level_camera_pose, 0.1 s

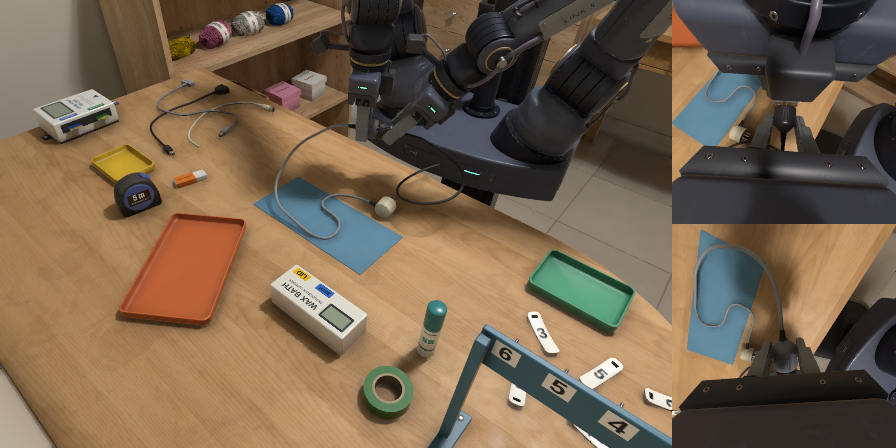R 62 441 753, -1 100 0, 22 0 98, 34. L 113 439 741, -59 79 15, 25 0 97, 31. Camera 558, 2 67 74, 100 -2 0
R515610438499600500522500598034 L528610435441579515525500597031

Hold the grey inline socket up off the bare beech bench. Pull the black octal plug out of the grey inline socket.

R514610439498600500522500598024 L530610435442580514523500597000
